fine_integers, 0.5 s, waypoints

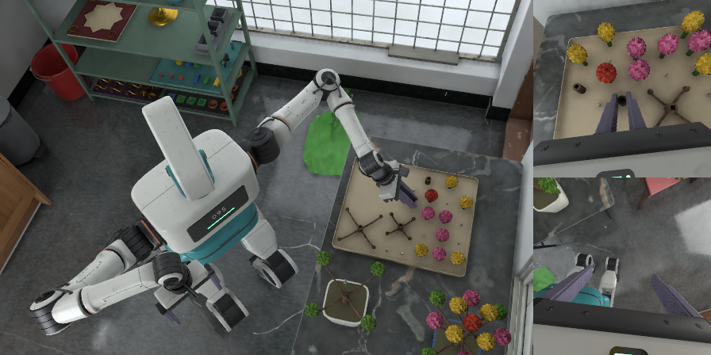R 300 -199 329, 0 0 -100, 0 -100 0, 128. L 397 563 30, 46 34 -82, 59 -81 0, 18. Base. Camera 865 -186 1671, -46 23 -85, 63 76 -14
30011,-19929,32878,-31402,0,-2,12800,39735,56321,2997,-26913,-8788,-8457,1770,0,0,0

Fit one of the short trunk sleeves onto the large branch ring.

29999,-19953,32880,-31405,-2,18,12800,39798,55617,6497,-26906,-8809,-8528,0,-65,5,-3
